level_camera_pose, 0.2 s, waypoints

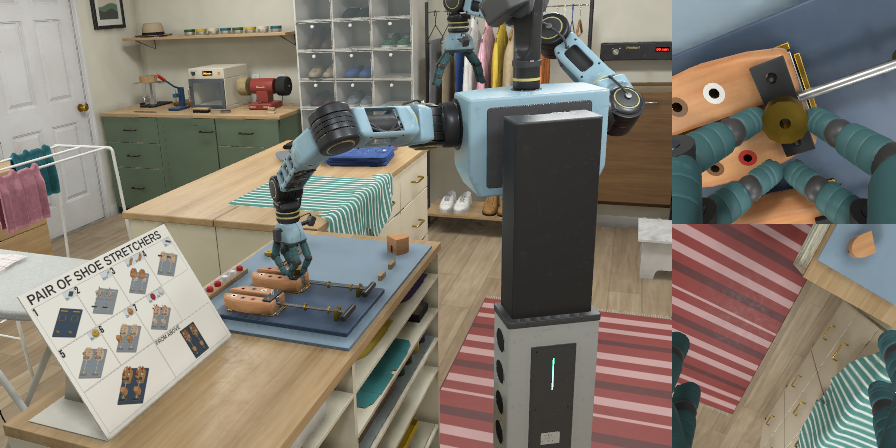R 345 231 2012, 0 100 0, -100 0 -9, 112, tips 19 -66 131, 19 66 131, -19 66 131, -19 -66 131. L -146 646 1623, 0 100 0, 72 0 -69, 21, tips 19 19 131, 19 -18 131, -19 -8 127, -19 8 127. Base. Camera 1605, -2 31 95, 100 5 0
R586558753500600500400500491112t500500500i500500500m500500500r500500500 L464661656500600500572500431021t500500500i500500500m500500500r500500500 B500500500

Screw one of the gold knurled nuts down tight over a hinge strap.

L463661656500600500562500421006t499493498i501511496r500501500 B500500499
